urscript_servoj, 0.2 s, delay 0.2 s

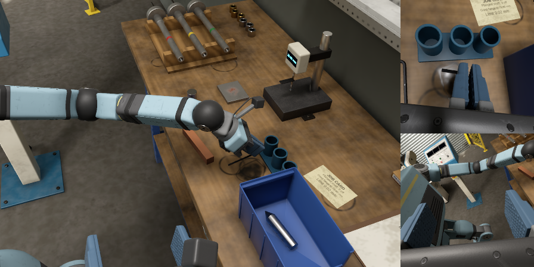R joints 39 40 1 126 -57 76 -3, 418 -250 415, -2 99 -13, 95 -2 -31, 94. L joints 55 21 -53 85 -148 65 38, 776 108 95, 69 -24 -68, -23 -97 10, 3. Torso joints 315. Camera 418 -479 816, 23 67 -70, 94 -34 -1
servoj([0.6787, 0.6981, 0.0237, 2.1931, -0.9914, 1.3350, -0.0494]) # right
rq_move(0) # right
servoj([0.9576, 0.3721, -0.9200, 1.4804, -2.5909, 1.1306, 0.6634]) # left
rq_move(246) # left
set_torso([0.315])

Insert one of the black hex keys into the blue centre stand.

servoj([0.9452, 0.3923, -0.8948, 1.4571, -2.6142, 0.8235, 0.5516]) # left
rq_move(255) # left
